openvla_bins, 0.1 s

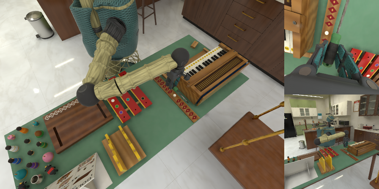R 185 -68 861, 2 49 87, -82 50 -26, 32. Base. Camera 890, -1 -49 -87

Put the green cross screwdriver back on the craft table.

116 140 134 128 127 127 49 128 128 128
